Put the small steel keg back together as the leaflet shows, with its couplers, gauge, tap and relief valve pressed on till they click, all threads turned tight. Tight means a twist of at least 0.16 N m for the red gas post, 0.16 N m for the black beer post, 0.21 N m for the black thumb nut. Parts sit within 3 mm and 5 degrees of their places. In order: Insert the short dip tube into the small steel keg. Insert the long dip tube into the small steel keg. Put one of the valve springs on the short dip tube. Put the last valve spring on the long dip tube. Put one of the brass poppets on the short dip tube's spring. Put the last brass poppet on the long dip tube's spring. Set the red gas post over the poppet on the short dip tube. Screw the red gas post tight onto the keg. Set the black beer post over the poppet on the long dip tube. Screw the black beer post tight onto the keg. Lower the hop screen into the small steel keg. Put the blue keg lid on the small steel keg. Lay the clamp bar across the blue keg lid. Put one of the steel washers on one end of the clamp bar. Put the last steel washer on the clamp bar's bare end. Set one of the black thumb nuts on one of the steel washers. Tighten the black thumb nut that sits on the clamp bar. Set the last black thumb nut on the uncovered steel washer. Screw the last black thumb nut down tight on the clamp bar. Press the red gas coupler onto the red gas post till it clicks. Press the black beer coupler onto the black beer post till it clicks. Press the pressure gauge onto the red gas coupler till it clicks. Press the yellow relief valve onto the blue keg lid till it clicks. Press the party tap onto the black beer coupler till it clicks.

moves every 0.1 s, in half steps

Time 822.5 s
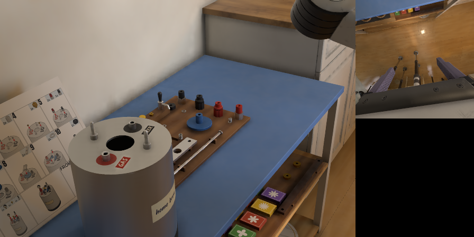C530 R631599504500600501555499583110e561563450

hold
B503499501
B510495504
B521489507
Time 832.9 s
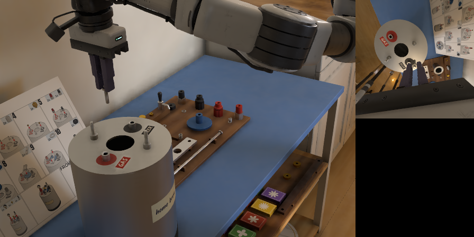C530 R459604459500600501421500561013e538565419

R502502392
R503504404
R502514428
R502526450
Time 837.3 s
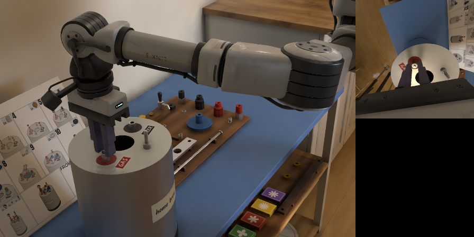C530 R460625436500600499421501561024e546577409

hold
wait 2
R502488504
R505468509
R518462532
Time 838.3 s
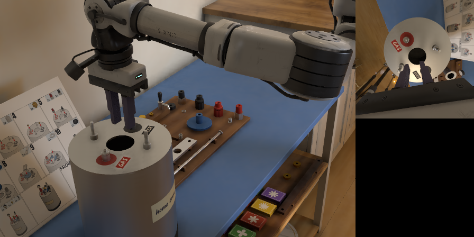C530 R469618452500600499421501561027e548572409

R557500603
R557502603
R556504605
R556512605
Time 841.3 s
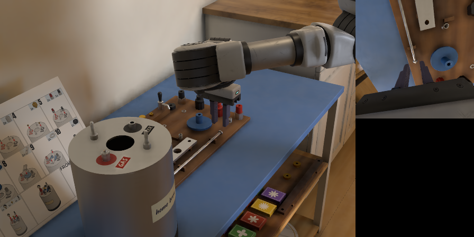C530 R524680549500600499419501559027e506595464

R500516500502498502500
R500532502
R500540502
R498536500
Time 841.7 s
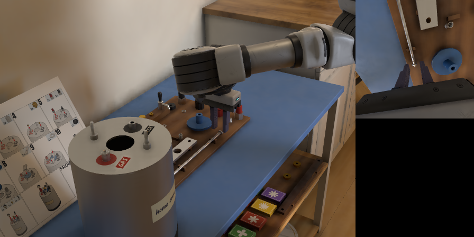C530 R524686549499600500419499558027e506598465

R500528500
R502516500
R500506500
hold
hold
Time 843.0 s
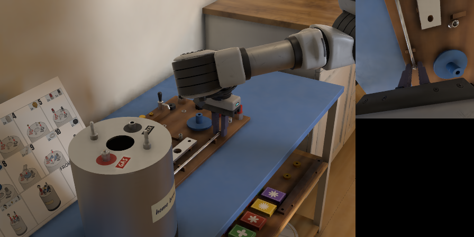C530 R524689549499600500419499559014e506600465

hold
R500500500500500500497
hold
hold
R500500500500500500496
R500500500500500500509
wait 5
R500486498
R498468498e501488490
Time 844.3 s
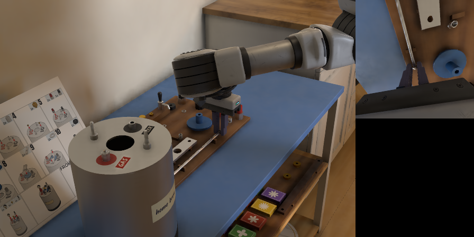C530 R524688549499600500419499559014e506600465

R495448493500500500509
R493434491
R489426487
R488424483498500500500
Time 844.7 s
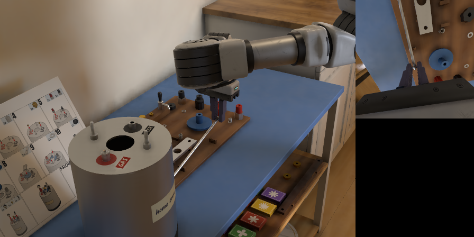C530 R522674547499600500419499559014e507593461

R484424478496500502500
R483426474494500503500
R479428469493498505509
R476432467493500505500
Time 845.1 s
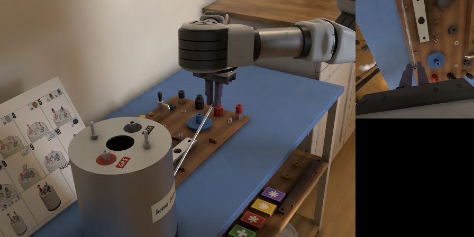C530 R518658541496600497419499558014e509582456

R472434463492500503500
R471436458492500503500
R467440454493500505500e525464461
R466444450493500505500e527468459
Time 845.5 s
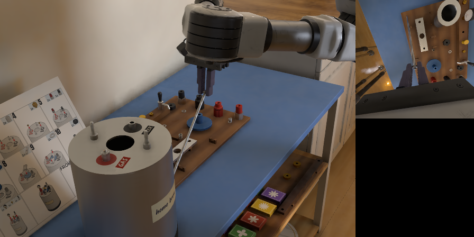C530 R512645532493599492419499558014e513573449

R464450448494500503500e527474459
R460452445494500503500
R458458443494500503500
R458460443496500504500
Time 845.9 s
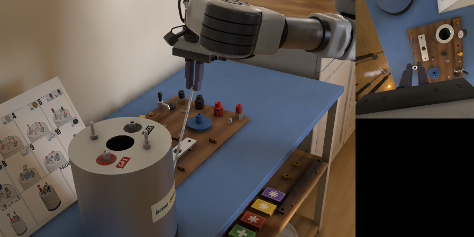C530 R503636521491599488419500559014e519567440

R464458449
R473456459
R483456476
R493458491
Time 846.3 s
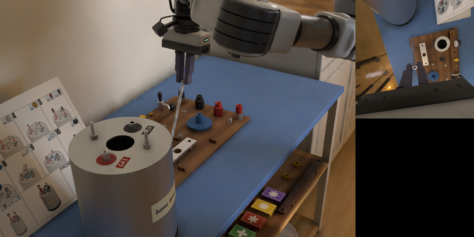C530 R498627514490599488419499559014e525564433

R498470500
R500480500
hold
hold
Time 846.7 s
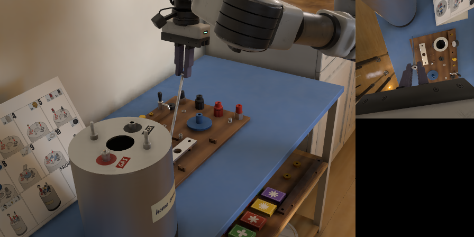C530 R498623514490599487419499559014e526562433

R500500500
hold
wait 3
R500500500498500500490
R500498500500498500500
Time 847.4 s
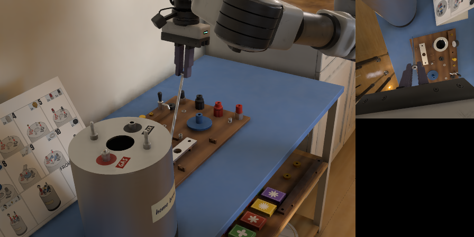C530 R498623514490599487419500559014e526561433

R500484500502492500500
R500466500504484498500
R500444498504476496500
R499432494506468497500
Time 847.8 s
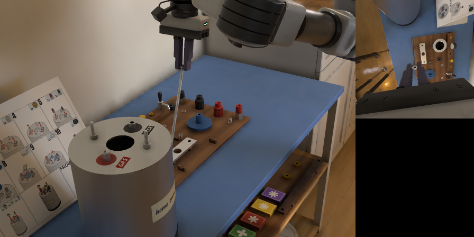C530 R498617514493599489413499550013e527559433

R495430487508464497500
R492434481508462497500
R489438477508460497500
R487440476510460497500
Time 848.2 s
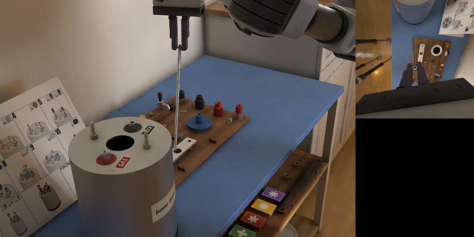C530 R497602510497600494403499525013e532553430

R487440476510462499500
R487440476510462499500e518496486
R487440476510462501500e510508485
R485442474510462501500e512502487
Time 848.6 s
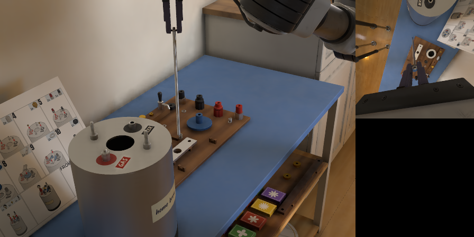C530 R494590505499600501400499497013e536552427

R485440474508462501500
R487440476508460501500
R486440478510460503500e513496493
R485440476509462505500e507506491
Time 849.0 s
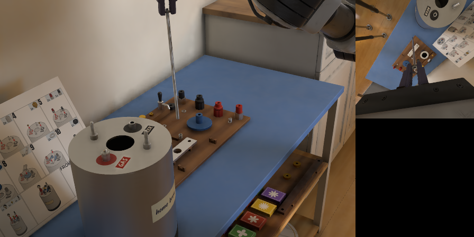C530 R491577500497600507405499469013e540550425

R483440474509462505500e507502493
R483440474507462505500e508492497
R481442472507462505500e508494497
R478444465507462507500e504498496
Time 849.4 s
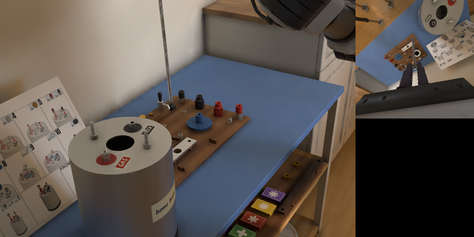C530 R487565495491599512417499444013e542549424

R471450452507460507500e505504493
R465456438507462507500e509504489
R457470421505466507500e516504486
R452482410503470506500e512514483
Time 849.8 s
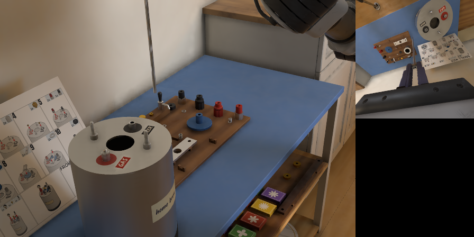C530 R480556482483598514435499424013e544550422

R454494410501476506500e508518483
R461502423502482504500
R470516444502488504500
R480526463
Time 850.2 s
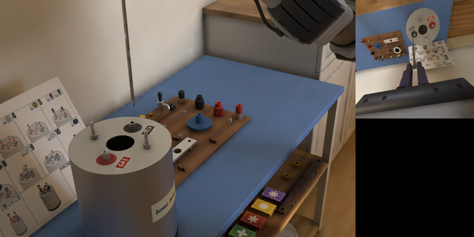C530 R472556466478597513446499416013e545553418

R490526483500496502500
R497518494
R500510500
hold
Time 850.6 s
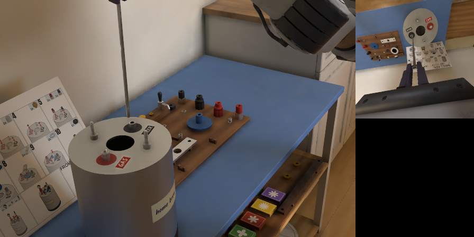C530 R470560464477597512448499415013e546556417

hold
hold
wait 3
R502502500
R504506500
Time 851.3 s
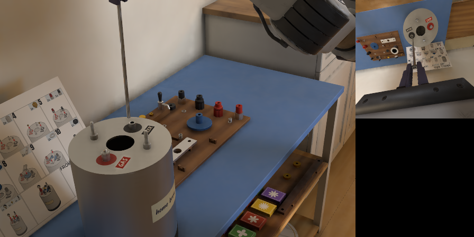C530 R470561464477597512448499415013e546556416

R506508501
R506510501
R506512501
R504512500
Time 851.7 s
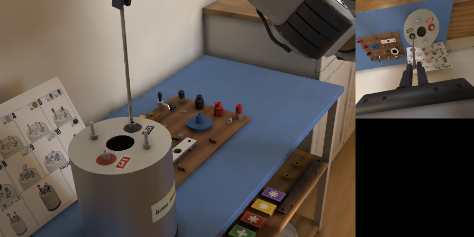C530 R472563464477596513448499415013e547557415

R502512500
R500512500e508496497
R500512500e513492495
R500510500e513492495
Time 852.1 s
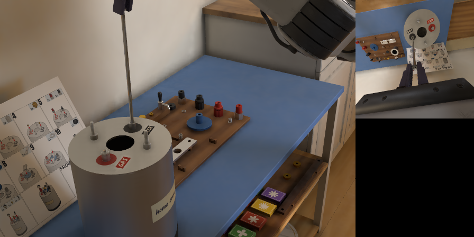C530 R472565464477597512448499415013e549557414

R500510500e511496495
R500512500e506500497
R500512500e504504496
R500510500
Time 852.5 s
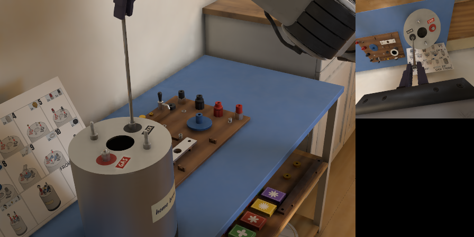C530 R472568464477597512448498415013e550557413

hold
hold
hold
R500520500
R498544500
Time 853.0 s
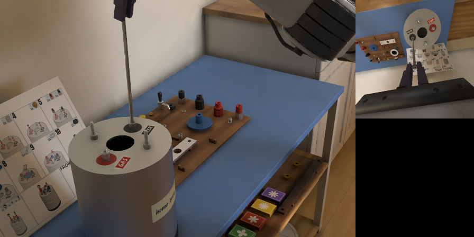C530 R472569464477597512448498415013e550558413

R498566498
R498578498
R498584500
R498586500
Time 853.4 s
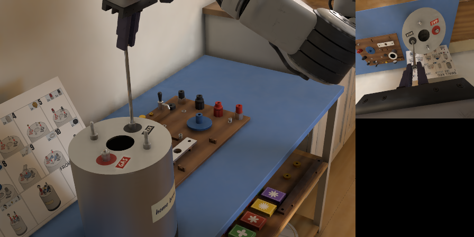C530 R471585464477596512448498415013e552566409

R498586500
R500584498
R500584498
R498582500
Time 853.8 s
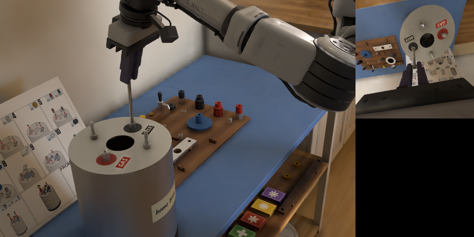C530 R471602464477596512448498415013e553576405

R498578500
R498568500
R500556498
R500544500
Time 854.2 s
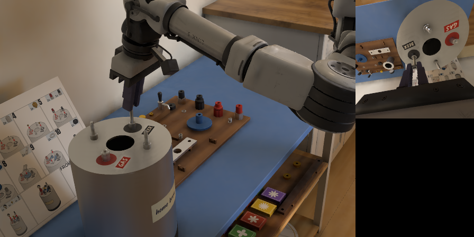C530 R470617464477597512448499415013e554583404

R500534500
R500530500
R500522500
R500516500
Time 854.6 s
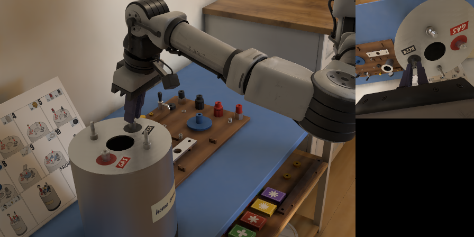C530 R470623464477596512448498415013e555586403

R500508500
hold
hold
R500500500500500500511
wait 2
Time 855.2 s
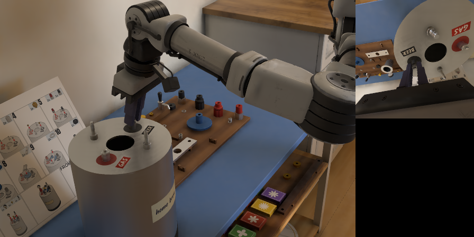C530 R470625464477597512448498415013e555587403

hold
hold
hold
R500496500
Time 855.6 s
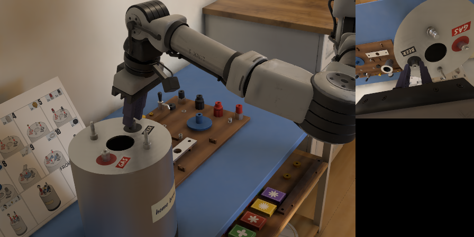C530 R470624464477597512448498415024e555587403

R504480504500502500500
R508464515500506498500
R525464545498518498500
R542476573498528498500
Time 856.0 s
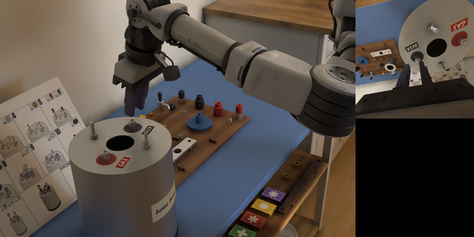C530 R473619468478597513443499418024e554584404

R554492593498536496500
R555502595498538496500
R554510593496540496500
R550516586496540498500e459512523
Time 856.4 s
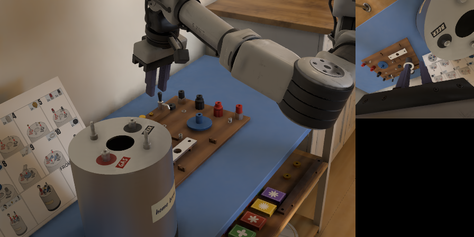C530 R484619487484597516424498436024e547582407

R547524578496540496500e461514522
R542530569498540496500e463514524
R537534563496540498500e465512522
R536538558496540498500e463520526
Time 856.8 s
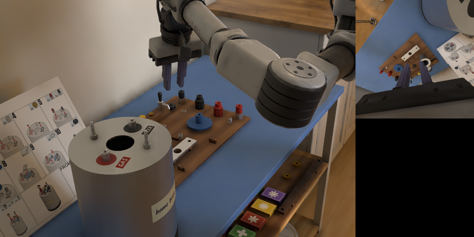C530 R493624502491598517408499460024e539585413

R534540556496540498500
R532540554496540498500
R532540552496540500500
R532540552496540500500
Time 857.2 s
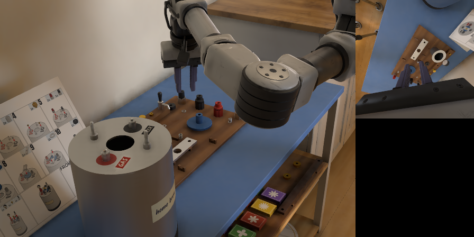C530 R500633513497599515401499488024e532589419

R532538554496540500500
R532540554496540500500
R534540554496540500500
R532540554496540500500
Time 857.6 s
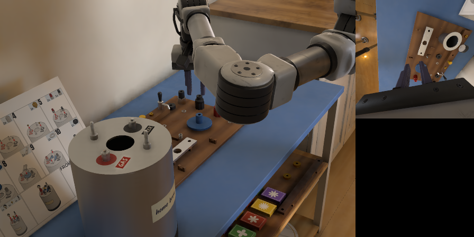C530 R507641524501599512401499517024e524592428

R532540552496540500500
R530540552496540502500
R530538554496540502500
R532538554496540502500
